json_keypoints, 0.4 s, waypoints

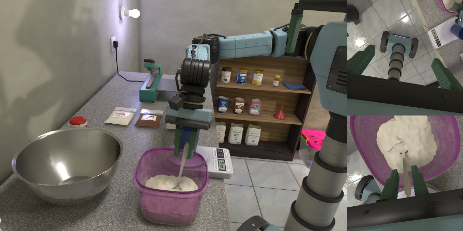R 571 -201 1035, 26 17 -95, 54 -84 -1, 25. L 422 2 1321, 0 0 -100, 0 -100 0, 110. Camera 968 198 1405, -60 -68 -43, -76 64 5
{"right": {"points": [539.7, -221.7, 1149.4, 558.6, -181.9, 1035.5, 582.9, -220.0, 1035.3]}, "left": {"points": [421.8, 2.5, 1440.6, 421.8, -62.5, 1320.6, 421.8, 67.5, 1320.6]}}

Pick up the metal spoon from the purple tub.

{"right": {"points": [546.7, -217.1, 1115.3, 565.4, -177.4, 1001.3, 589.7, -215.6, 1001.0]}, "left": {"points": [421.8, 2.6, 1440.6, 421.9, -62.4, 1320.6, 421.8, 67.6, 1320.6]}}
